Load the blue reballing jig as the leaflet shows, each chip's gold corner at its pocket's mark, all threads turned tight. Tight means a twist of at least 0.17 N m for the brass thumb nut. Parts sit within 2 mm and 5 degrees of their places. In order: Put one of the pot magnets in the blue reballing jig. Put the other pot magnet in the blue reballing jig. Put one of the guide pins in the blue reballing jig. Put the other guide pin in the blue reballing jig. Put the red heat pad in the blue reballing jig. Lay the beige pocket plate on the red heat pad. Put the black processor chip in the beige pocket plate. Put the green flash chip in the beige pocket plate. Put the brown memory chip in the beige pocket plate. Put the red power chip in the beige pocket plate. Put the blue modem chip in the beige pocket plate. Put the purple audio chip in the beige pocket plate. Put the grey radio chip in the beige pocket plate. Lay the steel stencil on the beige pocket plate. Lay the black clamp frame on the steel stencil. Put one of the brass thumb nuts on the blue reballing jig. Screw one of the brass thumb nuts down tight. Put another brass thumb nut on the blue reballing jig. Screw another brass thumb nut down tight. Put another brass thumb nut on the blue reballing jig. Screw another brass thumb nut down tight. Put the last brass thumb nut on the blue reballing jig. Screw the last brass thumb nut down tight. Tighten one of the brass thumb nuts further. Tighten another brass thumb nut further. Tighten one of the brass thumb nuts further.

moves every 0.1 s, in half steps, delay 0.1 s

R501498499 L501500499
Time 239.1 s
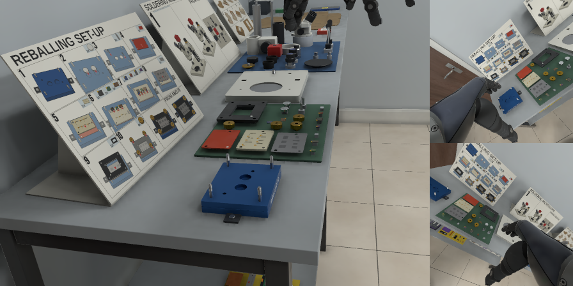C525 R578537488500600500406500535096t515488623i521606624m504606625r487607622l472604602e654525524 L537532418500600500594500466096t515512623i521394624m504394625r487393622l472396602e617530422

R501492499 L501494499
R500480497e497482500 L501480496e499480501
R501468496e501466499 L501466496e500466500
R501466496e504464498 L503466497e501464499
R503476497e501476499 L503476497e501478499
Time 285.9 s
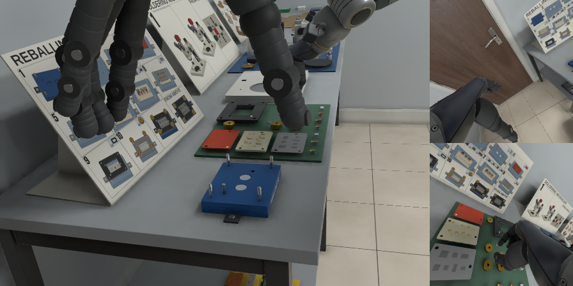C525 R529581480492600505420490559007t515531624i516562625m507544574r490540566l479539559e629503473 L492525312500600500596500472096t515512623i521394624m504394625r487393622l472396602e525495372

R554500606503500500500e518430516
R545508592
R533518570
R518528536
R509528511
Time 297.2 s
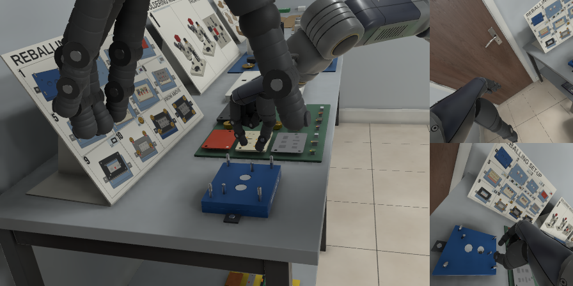C525 R504580422491599506420490559010t515529625i515566627m506543577r491540566l479539560e594541450 L491525312500600500596500472096t515512623i521394624m504394625r487393622l472396602e525495372

Rt500463499i506534499m498538546
Rt500466497i505529497m498557538
R501498499i506518496m502543518
Ri504508498m502527502
Rm502512499
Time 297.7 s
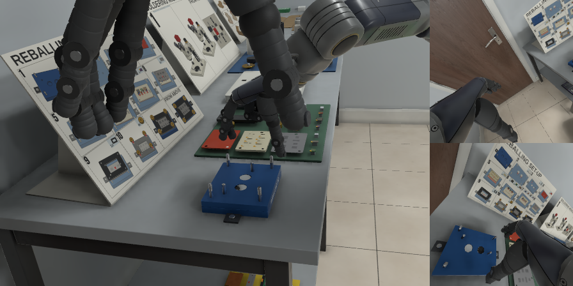C525 R504580422491599506420490559096t515489623i523605624m506598626r491540566l479539560e594541450 L491525312500600500596500472096t515512623i521394624m504394625r487393622l472396602e525495372

hold
Rt500502501i500497501m500501500
R496500513500512500500i500498501m500499500
R487500532499528499500e486514474
R478500553497546497500e472518463
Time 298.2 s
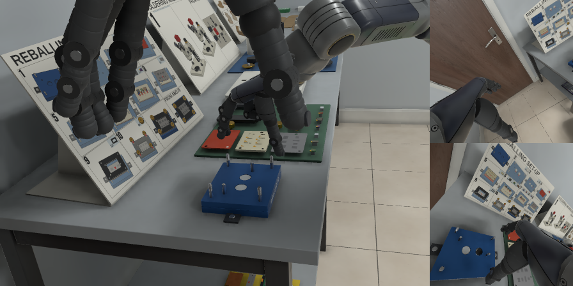C525 R503580425492600506426490567096t515490624i524604625m506604625r491540566l479539560e592542447 L491525312500600500596500472096t515512623i521394624m504394625r487393622l472396602e525495372

R474502574496560496500e452514466
R469504589496572496500e430498487
R465502599496582496500e410478509
R462500602494584497500e403466516
R462500602494584500500e404460514
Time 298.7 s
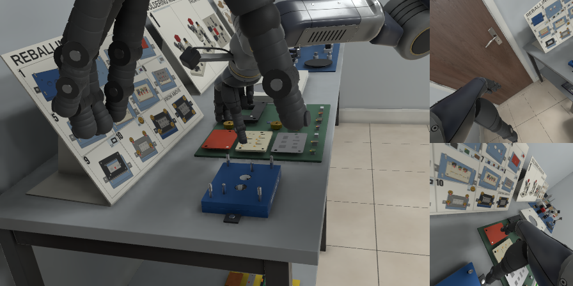C525 R494582449500600503485497599096t515490624i524604625m506604625r491540566l479539560e573540445 L491525312500600500596500472096t515512623i521394624m504394625r487393622l472396602e525495372

R469510586496572502500e418462508
R478524562496554502500
R488532536499532501500
R498532514
R501522501
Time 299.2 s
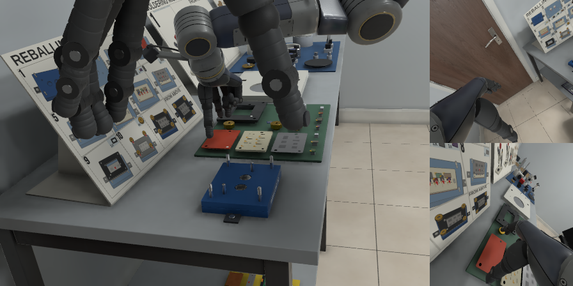C525 R488588464500600500528500596096t515490624i524604625m506604625r491540566l479539560e559534445 L491525312500600500596500472096t515512623i521394624m504394625r487393622l472396602e525495372

hold
R501500499
hold
hold
R503508500
R503522500
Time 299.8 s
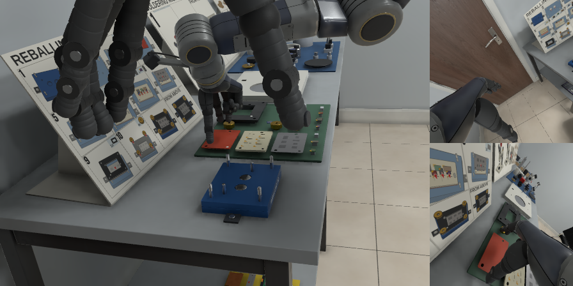C525 R488590464500600500528500596096t515490624i524604625m506604625r491540566l479539560e559534444 L491525312500600500596500472096t515512623i521394624m504394625r487393622l472396602e525495372

R503530500
R501526499
R503516497
R501506499
R503504500
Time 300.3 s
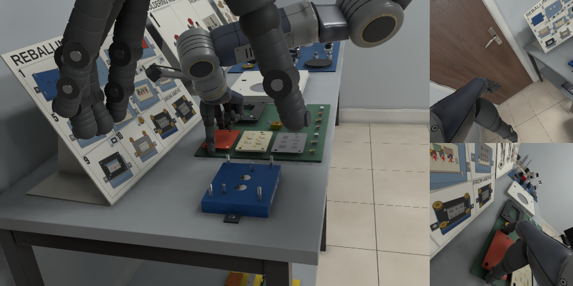C525 R489595464500600501528499596096t515490624i524604625m506604625r491540566l479539560e559535443 L491525312500600500596500472096t515512623i521394624m504394625r487393622l472396602e525495372

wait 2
R503502500
R503500500
R503498500t501500500
hold
Rm501501501
hold
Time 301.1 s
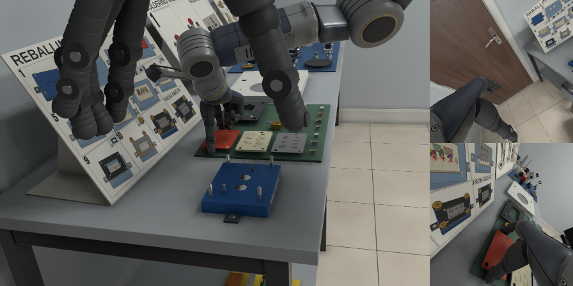C525 R489595464500600501528499596096t516490624i524604625m506604626r491540566l479539560e559535443 L491525312500600500596500472096t515512623i521394624m504394625r487393622l472396602e525495372

Rt499502501m500500501
Rt499505501i500495501m500496500
Rm500497499
Rm500497499
Ri500501500m499500500
Rt501507502i500498501m500499501r499501499l500500499
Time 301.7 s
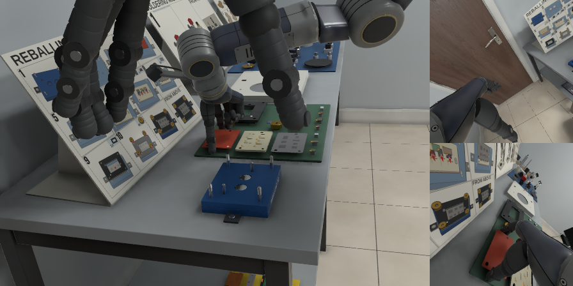C525 R489595464500600501528499596093t515493624i524600626m507602625r491540566l479539560e559535443 L491525312500600500596500472096t515512623i521394624m504394625r487393622l472396602e525495372

Rt501511502i499495501m500496501r500500497l500500497
Rt501512502i499493502m500495501l501500497
Rm500494501r500500497
Rt500510502i500492502r500500497l501501498
Rl500500498
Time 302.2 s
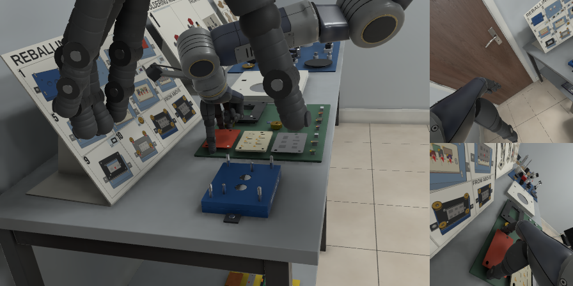C525 R489595464500600501528499596091t515496625i524602626m506602626r490540563l479539557e559535443 L491525312500600500596500472096t515512623i521394624m504394625r487393622l472396602e525495372

Rm500495500r500500497l500500498
Rr500500497l500500498
hold
R501492499i499493501r500501498l500501498
R501480499
R500460497
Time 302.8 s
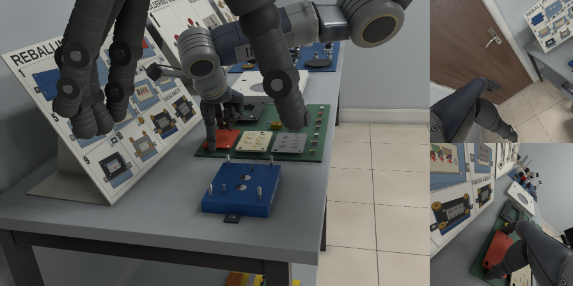C525 R489594464500600500528500596090t515495625i524600626m506601625r491540558l479540553e559535443 L491525312500600500596500472096t515512623i521394624m504394625r487393622l472396602e525495372

R503438494r499501498l500501498
R509438464500500503500e502498507
R517454420
R523474387502500504500r500502499
R524488375503500506500
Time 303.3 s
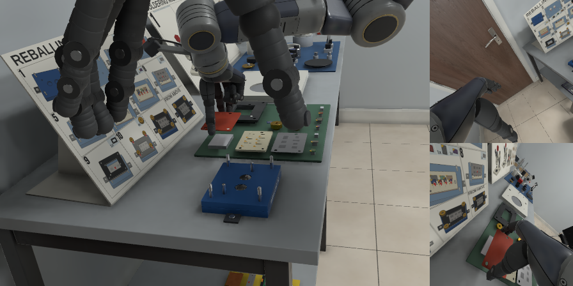C525 R491581453498600500528500596090t515495625i523600626m506601625r490541556l478541551e561536441 L491525313500600500596500472096t515512623i521394624m504394625r487393622l472396602e525495372

R521498396502500504500
R515500434500502503500
R509500462
R507500469
R507500469500500500500
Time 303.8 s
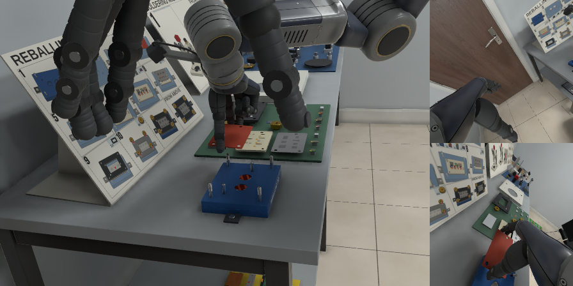C525 R494581432495600502529500596090t515495625i523600626m506601625r490543556l478541551e560539434 L491525312500600500596500472096t515512623i521394624m504394625r487393622l472396602e525495372

R504496463500498503500e506514462
R506498464e519526433
R510502469501500501500e521522437
R513506457e514514447
R515512434502500504500e511512444
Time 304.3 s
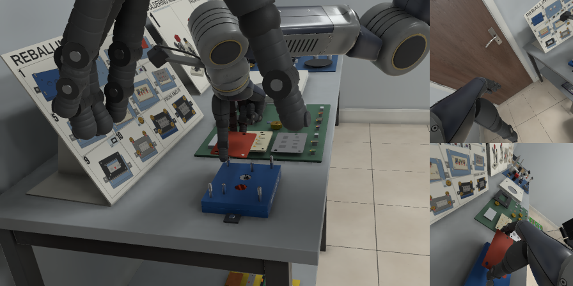C525 R496581423493600502528500596090t515495625i523600626m506601625r490543556l478541551e564544421 L491525312500600500596500472096t515512623i521394624m504394625r487393622l472396602e525495372

R515524440e511508456
R509532470e508504477
R503524491
R501510499
hold
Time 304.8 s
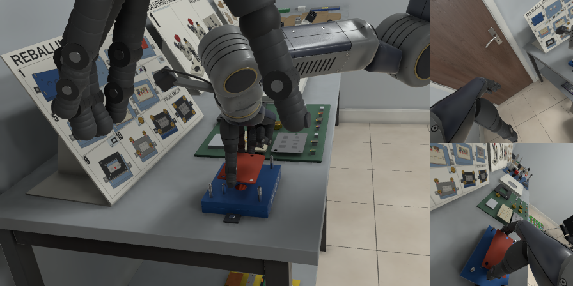C525 R498587413492600503528500596090t515495625i523600626m506601625r490543556l478541551e566545414 L491525312500600500596500472096t515512623i521394624m504394625r487393622l472396602e525495372

hold
hold
R500500497495502490500
R497502497492502482500t499510502i500494502
R497502497494500486500
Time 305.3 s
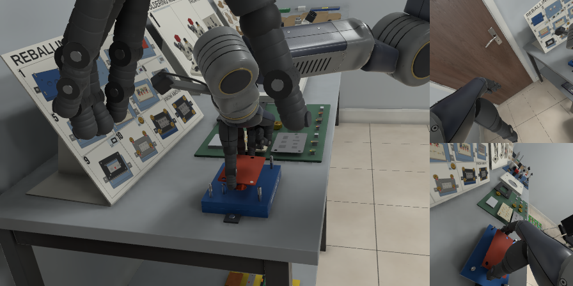C525 R498587412499600500529500596091t515495625i524600626m506601625r490543556l478541551e563544414 L491525312500600500596500472096t515512623i521394624m504394625r487393622l472396602e525495372

R501504499
hold
R503500500t501510501
hold
hold
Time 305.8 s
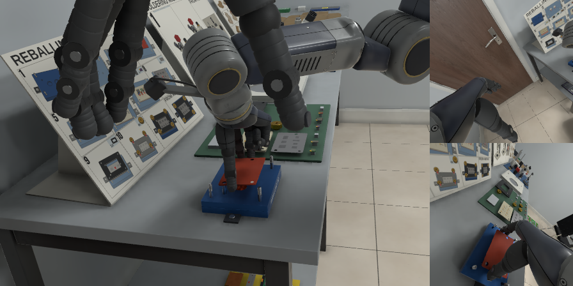C525 R498588412501600499529501596090t514495625i524600626m506601625r490543556l478541551e562543414 L491525312500600500596500472096t515512623i521394624m504394625r487393622l472396602e525495372

R500496500503502508500
R503494500506504514500
R504498498
R501500499502502504500
hold
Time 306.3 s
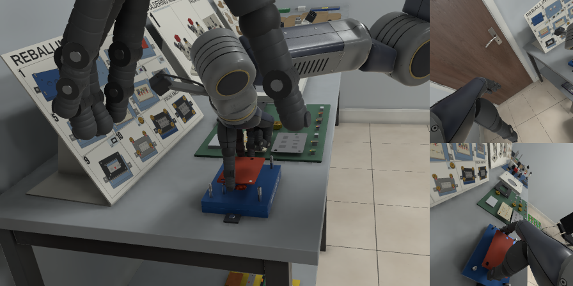C525 R497588412494600502531500595090t514495625i524600626m506601625r490543556l478541551e564544414 L491525312500600500596500472096t515512623i521394624m504394625r487393622l472396602e525495372

Rt502510502
hold
hold
R503500500500498500500
R504500498500496500500
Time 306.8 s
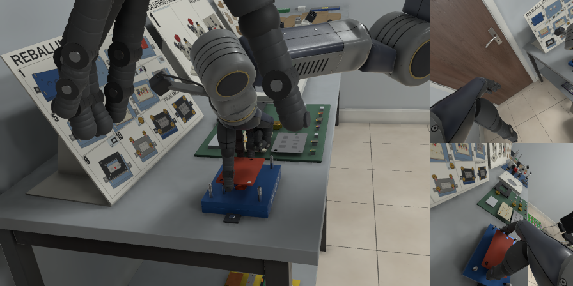C525 R497588412494600502531500595090t515495625i524600626m506600625r490543556l478541551e564544414 L491525312500600500596500472096t515512623i521394624m504394625r487393622l472396602e525495372

R503502500
hold
R503502500
R504502498
R504502498
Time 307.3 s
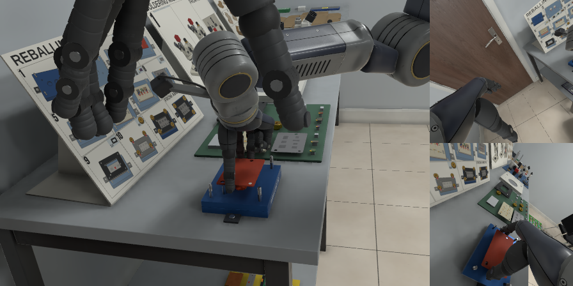C525 R498588412494600502529500596090t515495625i524600626m506600625r490543556l478541551e564545414 L491525312500600500596500472096t515512623i521394624m504394625r487393622l472396602e525495372

R501502501t499510502
hold
R500502500
hold
R501500499
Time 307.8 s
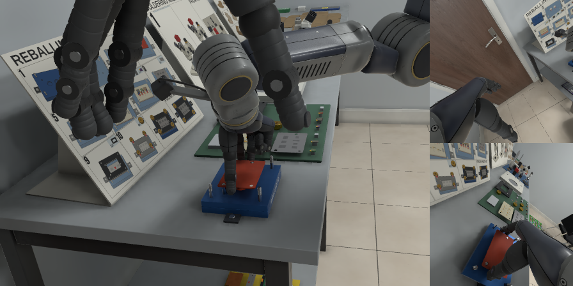C525 R497589412494600502529500596091t514495625i524600626m506601625r490543556l478541551e564544414 L491525312500600500596500472096t515512623i521394624m504394625r487393622l472396602e525495372

R503500500
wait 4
R500500500
R501500499
R503500497t501510501m500496501
R503500500
R503502503
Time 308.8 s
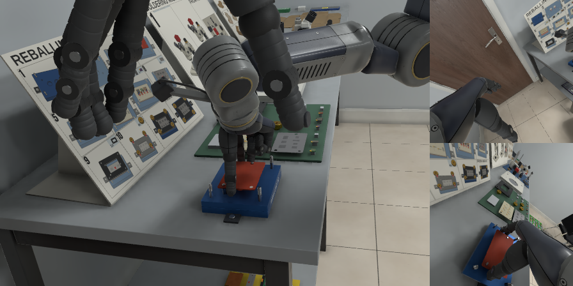C525 R498590412494600502529500596090t514495625i524600626m506601626r490543556l478541551e565545414 L491525312500600500596500472096t515512623i521394624m504394625r487393622l472396602e525495372

R501502501
R500502500
R500500497
R503502497
R503502500
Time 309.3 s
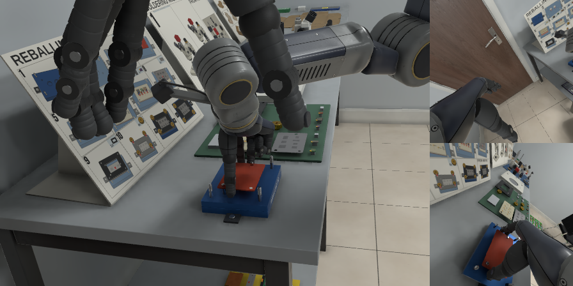C525 R497590412494600502529500596090t515495625i524600626m506601626r490543556l478541551e564545414 L491525312500600500596500472096t515512623i521394624m504394625r487393622l472396602e525495372

hold
R501500501
hold
hold
Rt501509502i499494501
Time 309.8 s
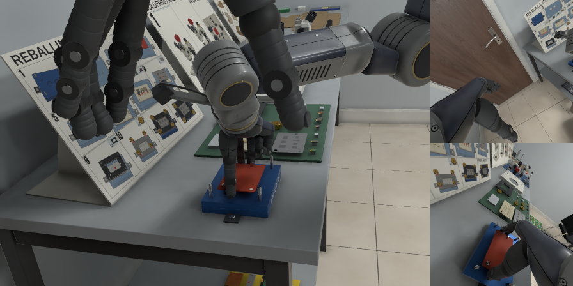C525 R497591412494600502529500596090t515495625i524600626m506600626r490543556l478541551e565545414 L491525312500600500596500472096t515512623i521394624m504394625r487393622l472396602e525495372

Rt500504501i500497501m500498500
Rt500499500i500501500m500501500
Rt500499500i500502500m500502500
Rt500497499m500503500
Rt500497499m500503500
